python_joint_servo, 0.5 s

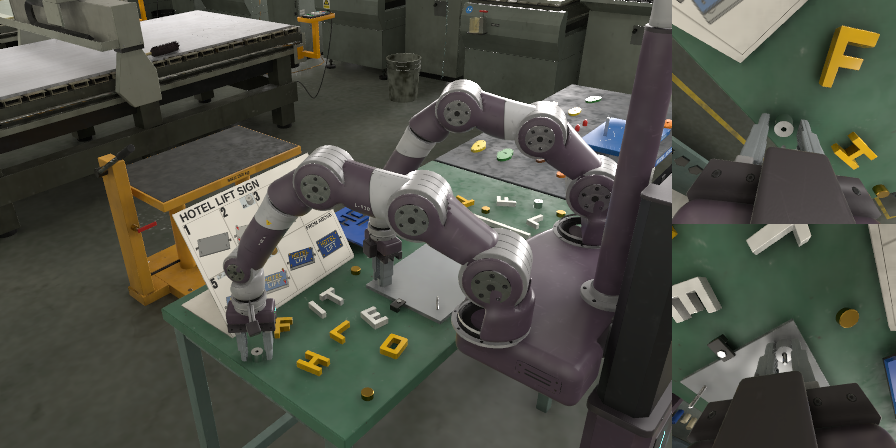R joints -25 46 18 87 0 28 -46, 456 -6 29, 1 0 -100, 94 -33 1, 22. L joints 22 53 14 78 0 34 -68, 495 365 20, 0 0 -100, -72 -70 0, 41. Torso joints 722. Base. Camera -315 935 871, 61 -62 -49, -73 -68 -4
right.servo_j([-0.434, 0.801, 0.318, 1.520, -0.004, 0.493, -0.798])
right.gripper.move(0.022)
left.servo_j([0.384, 0.932, 0.246, 1.368, -0.001, 0.598, -1.181])
left.gripper.move(0.041)
torso.move(0.722)
base.move(0.000, 0.000, 0.000)

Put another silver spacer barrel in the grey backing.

right.servo_j([-0.436, 0.807, 0.315, 1.514, -0.007, 0.505, -0.794])
right.gripper.move(0.041)
left.servo_j([0.383, 0.930, 0.245, 1.367, 0.000, 0.602, -1.180])
left.gripper.move(0.001)
base.move(0.000, 0.000, 0.001)
